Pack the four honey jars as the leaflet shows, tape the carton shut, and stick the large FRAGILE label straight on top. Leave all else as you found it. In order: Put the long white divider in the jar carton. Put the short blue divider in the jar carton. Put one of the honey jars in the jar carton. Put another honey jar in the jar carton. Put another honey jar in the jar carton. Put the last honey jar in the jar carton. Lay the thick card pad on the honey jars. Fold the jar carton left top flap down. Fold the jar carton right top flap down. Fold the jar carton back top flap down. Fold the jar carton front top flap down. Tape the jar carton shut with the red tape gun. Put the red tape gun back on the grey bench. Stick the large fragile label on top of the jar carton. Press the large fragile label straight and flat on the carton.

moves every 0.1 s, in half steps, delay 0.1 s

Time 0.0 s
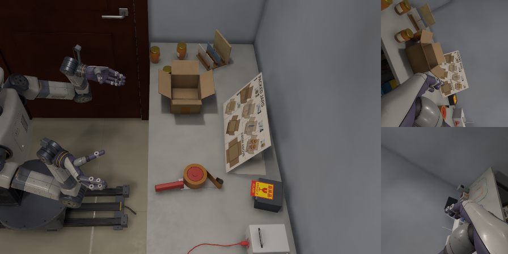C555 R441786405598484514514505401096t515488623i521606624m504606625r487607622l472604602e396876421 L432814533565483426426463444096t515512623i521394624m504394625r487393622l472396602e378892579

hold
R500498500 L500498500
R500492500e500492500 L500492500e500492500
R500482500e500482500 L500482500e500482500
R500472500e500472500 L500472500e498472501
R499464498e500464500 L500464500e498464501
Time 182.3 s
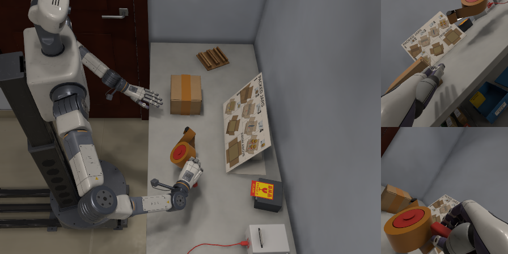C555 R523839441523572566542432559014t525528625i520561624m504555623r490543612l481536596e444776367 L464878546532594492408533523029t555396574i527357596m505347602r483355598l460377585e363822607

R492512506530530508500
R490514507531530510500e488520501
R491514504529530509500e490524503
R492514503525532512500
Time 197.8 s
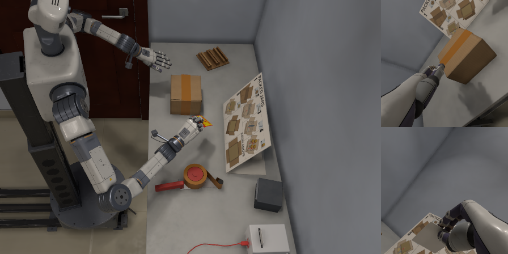C555 R529832494556545569537411528000t515542623i524553625m506553625r490543556l478542551e452809388 L470843583500596527400501497029t555396574i527357596m505347602r483355598l460377585e383807622

R460500599509460491500i497491496m500493496
R467502602507460493500
R476500605507460493500
R485500606507460493500
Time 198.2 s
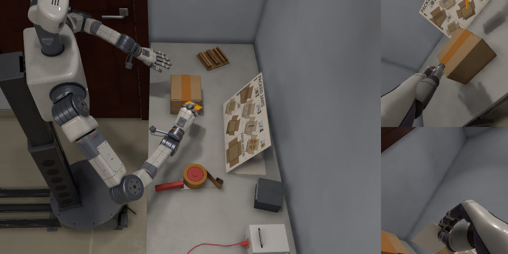C555 R520832517535538586522408532000t515542623i523552625m506553625r490543556l478542551e466810402 L470843583500596527400500497029t555396574i527357596m505347602r483355598l460377585e383807622

R493500608507460493500e576484601
R500502610506460491500e575480616
R506502609506460491500
R507508603507462493500
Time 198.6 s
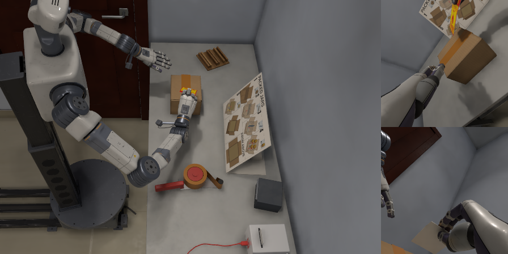C555 R518832539513532594508405531000t515542623i523552625m506553625r490543556l478542551e480807424 L470843582500596527400500497029t555396574i527357596m505347602r483355598l460377585e383808622

R506520584505470494500
R503542552502484496500
R502546523
R501530504
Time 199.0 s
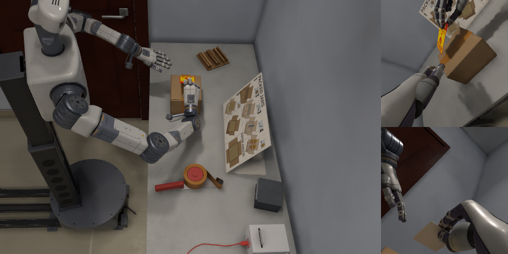C555 R518837553497529596499404529000t515542623i523552625m506553625r490543556l478542551e482808444 L470843583500596527400500497029t555396574i527357596m505347602r483355598l460377585e383808622

hold
hold
hold
hold
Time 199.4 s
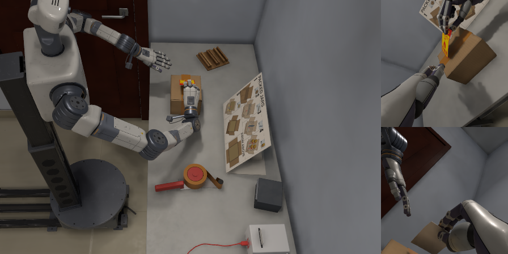C555 R518839553498529596499404529000t515542623i523552625m506553625r490543556l478542551e482809445 L470843582500596527400501497029t555396574i527357596m505347602r483355598l460377585e383807623

R500500500
R500506503 L524504495
R497518507500502500500 L567514487500502500500e560526475
R497526510 L603522479
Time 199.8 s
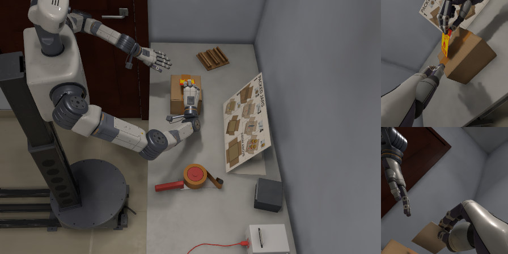C555 R518840554498529596499404529000t515542623i523552625m506553625r490543556l478542551e481809446 L473843582500596527400501497029t555396574i527357596m505347602r483355598l460377585e387810621

R500530507 L618524476501504502500
R501528502 L595532479
R499528498 L552548487
R497526500 L514562495
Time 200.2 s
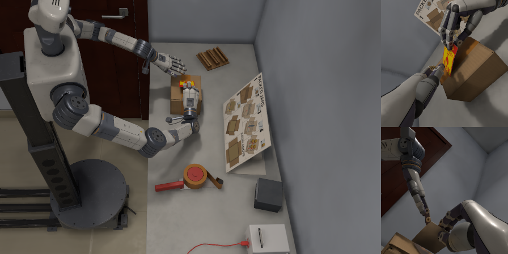C555 R518845555498529596499404529000t515542623i523552625m506553625r490543556l478542551e480811449 L491848578499596527400499499029t555396574i527357596m505347602r483355598l460377585e401815614

R497526502 L496566501
R500522503 L494560502
L494556502
L496542501i500499500
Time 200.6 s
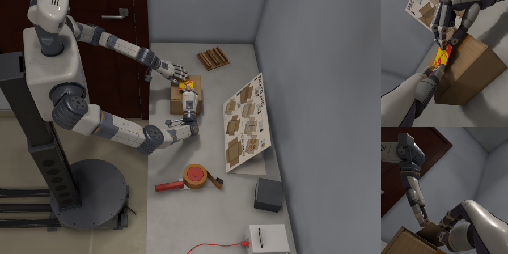C555 R517850555498529596499404529000t515541624i523552625m506553625r490543556l478542551e477813455 L493860578500596527400500499030t555396574i527355595m504346601r483355598l460377585e399819610

Rm500494497 Li501500501m501501501
L497524502
L500518503i502506508m503504505
Rm499495498 L500516503500500510500i503507509m504505506
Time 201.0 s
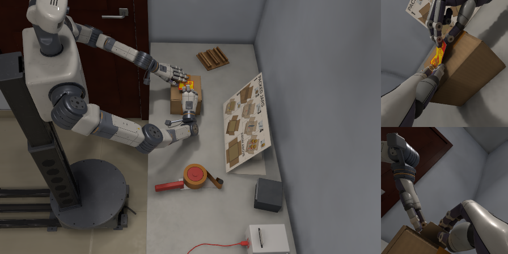C555 R517850555499529596499404529000t515541624i523552625m507552624r490543556l478542551e477813455 L492863578504596527400505499035t555396574i525351589m502342596r483355598l460377585e396820610

R503502500 Li503508510
Li503509511m504506507
Rt501510496i499493497m500496498 Li503509511m505506507
Rt500503499i500498499m500499499 Li504510511m505506507
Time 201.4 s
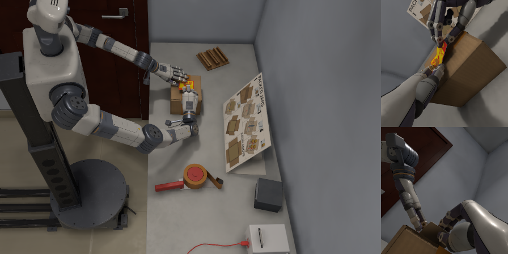C555 R517850555499529596499404529000t515541624i523552625m506552625r490543556l478542551e477814455 L493863578505596527400506500033t555396574i525352591m502344598r483355598l460377585e396820610

Rt500499500i500501500m500501500 Li504510512m505506507
Rt500497500i500503500m500503500 Li504511512m505506507
Rt500495500i500505500m500505500 Lm505507508
Rt500491500i500508500m500508500r500498504l500498503 Li503510511
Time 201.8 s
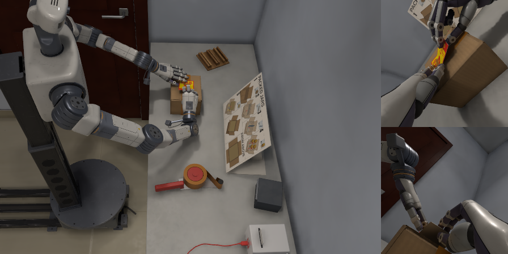C555 R517850555499529596499404529000t515540624i524553625m506553625r490543556l478542551e477814454 L493862578506596527400506499032t555396574i526353593m504345599r483355598l460377585e396820610

Rt500490501l501497505 Li503511512m505507508
Rt500491501m500505501r500498507l500499503 Li503512512m505507508
R503504498498502501500t500492501i500502501r500500504l501499505 Li503512513m505508508
R503506483r500500503 Li503513513m504508509
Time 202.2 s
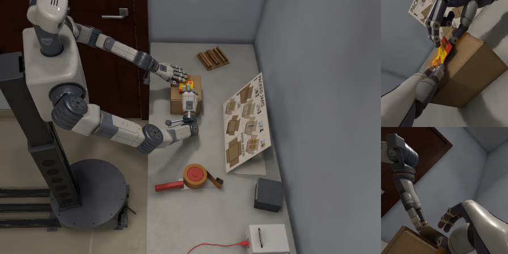C555 R517850555499529596499404529013t515533624i524561625m506561625r490541560l478540555e478813454 L493862578506596527400506499031t555396574i527354594m504345601r483355598l460377585e396820610

R502506469t500494500r500500502l501499504 Li502513513
R504504460498500501500r500500502
R505500462493500500500t500494501r500500502 Li501514513m504507507
R505488479481500501500r500500502l500500501 Lm504506506
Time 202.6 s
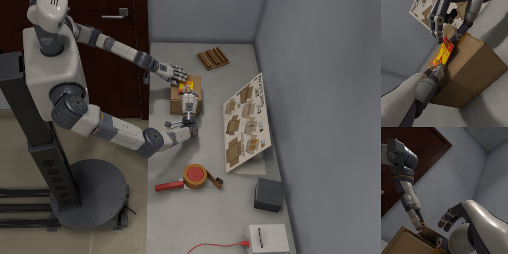C555 R517849551499530596500404530016t515531623i524562626m506562625r490541564l479539559e478813448 L493862578507596527400507499030t555396574i528355595m504346602r483355598l460377585e396820610

R503476498468500500500e537446435
R502468513460500499500t500503500r500499501 Lm505507506
R502474520457500498500t500505500 Lm505506506
R503484532456500500500t500505500 Li501514513
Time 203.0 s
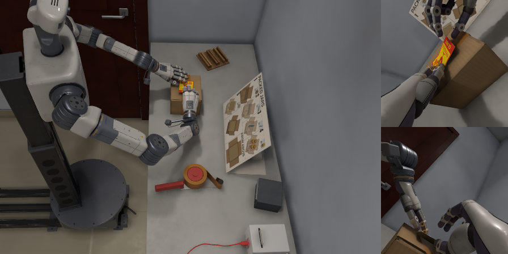C555 R517845549499549587499413549020t515527625i524562626m506562625r490540566l479539560e486801435 L493862578507596527400507499029t555396574i527356596m504347602r483355598l460377585e396820610

R503494539457500501500 Lm505506507
R502506540463500499500 Lm505506506
R501516533470500499500 Li501514514
R503528518483500500500
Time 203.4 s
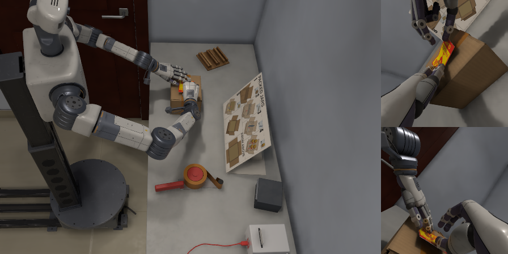C555 R517845554500569573499427569016t515531625i524562626m506562625r490540566l479539560e491793438 L493862578507596527400507499030t555396574i527356596m504347603r483355598l460377585e396820610

R504538502
R503544490498500501500 Li501515514
R504534488
Li501515514m505505506
